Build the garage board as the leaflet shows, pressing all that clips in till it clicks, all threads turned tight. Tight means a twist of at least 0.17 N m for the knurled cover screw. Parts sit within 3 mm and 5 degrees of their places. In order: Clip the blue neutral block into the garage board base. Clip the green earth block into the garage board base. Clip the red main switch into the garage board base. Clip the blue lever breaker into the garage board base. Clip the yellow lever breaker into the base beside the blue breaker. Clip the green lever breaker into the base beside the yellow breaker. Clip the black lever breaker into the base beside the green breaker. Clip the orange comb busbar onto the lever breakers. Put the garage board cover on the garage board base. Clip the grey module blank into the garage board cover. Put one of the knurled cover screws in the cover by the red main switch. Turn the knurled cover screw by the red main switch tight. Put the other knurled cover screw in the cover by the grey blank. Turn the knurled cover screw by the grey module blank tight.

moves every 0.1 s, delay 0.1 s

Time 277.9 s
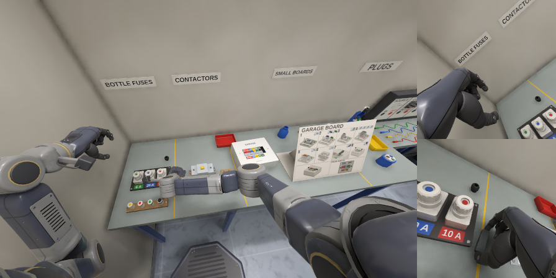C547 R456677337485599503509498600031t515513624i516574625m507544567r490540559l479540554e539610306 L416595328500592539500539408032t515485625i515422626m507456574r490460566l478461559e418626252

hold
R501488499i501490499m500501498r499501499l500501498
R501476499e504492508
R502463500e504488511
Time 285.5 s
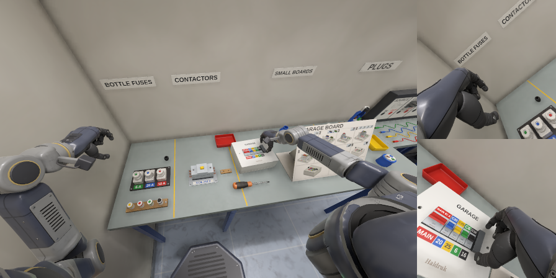C547 R580654378500600503480497598034t515513624i515580626m507544574r490540566l479539559e616584282 L415594328500592539500539408032t515485625i515422626m507456574r490460566l478461559e417626252

Rt500510500i500487500
Rt501509500i501487500
Rt500509500i500493500
Rt500506500i500496499
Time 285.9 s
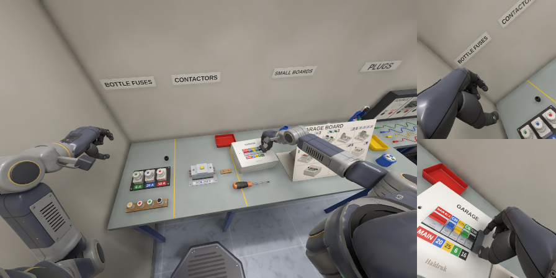C547 R580654378500600503480497598013t515526624i515564626m507544574r490540566l479539559e616584282 L415594328500592539500539408032t515485625i515422626m507456574r490460566l478461559e417626252

Rt500504499i501493498r500500499
Rt500502500i500497500r500500501
Rt500503499i500497499r499500500
Rt501509498i501493498m500500497r500500498l500500498
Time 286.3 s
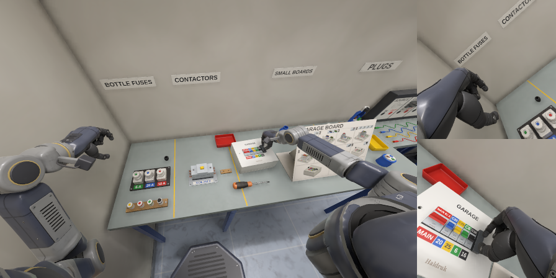C547 R580654378500600503480497598005t515531624i516559625m507544574r490540566l479539559e616584282 L416594328500592539500539408032t515485625i515422626m507456574r490460566l478461559e417626252

Rt500501500i500499500m499500500r500500499l501500500
Rt501505499i501495499m500500499r500500499l501500499
Rt499496501i499505501m500500502r500500501l500500501
Rt499498501i499505501r500500501
